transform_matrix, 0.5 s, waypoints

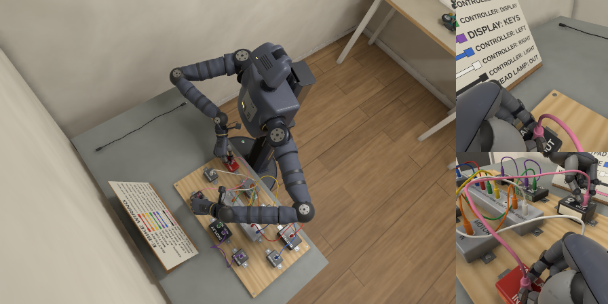R 248 168 59, -39 44 -81, 71 70 4, 0, tips 16 37 124, 17 58 125, 7 44 66, -9 40 59, -20 38 54. L 466 299 70, -13 -58 -80, -96 26 -3, 0, tips 16 -36 124, 16 -57 125, 7 -45 63, -10 -43 56, -20 -38 54. Base. Camera 643 693 1448, -26 -37 -89, -93 35 12
right matrix: -0.584 0.711 -0.391 0.248 0.560 0.703 0.439 0.168 0.587 0.037 -0.809 0.059; gripper: 0.000; thumb: 0.016 0.037 0.124; index: 0.017 0.058 0.125; middle: 0.007 0.044 0.066; ring: -0.009 0.040 0.059; little: -0.020 0.038 0.054
left matrix: -0.232 -0.964 -0.130 0.466 -0.771 0.264 -0.579 0.299 0.592 -0.034 -0.805 0.070; gripper: 0.000; thumb: 0.016 -0.036 0.124; index: 0.016 -0.057 0.125; middle: 0.007 -0.045 0.063; ring: -0.010 -0.043 0.056; little: -0.020 -0.038 0.054
base: 0.000 0.000 0.000

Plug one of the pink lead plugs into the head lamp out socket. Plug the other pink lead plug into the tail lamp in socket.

right matrix: -0.582 0.712 -0.393 0.248 0.566 0.702 0.433 0.168 0.583 0.030 -0.812 0.049; thumb: 0.018 0.063 0.112; index: 0.021 0.032 0.112; middle: 0.006 0.044 0.067; ring: -0.010 0.040 0.059; little: -0.020 0.039 0.054
left matrix: -0.231 -0.964 -0.134 0.465 -0.768 0.265 -0.583 0.299 0.597 -0.031 -0.802 0.059; thumb: 0.019 -0.062 0.112; index: 0.021 -0.029 0.112; middle: 0.007 -0.044 0.063; little: -0.019 -0.038 0.054
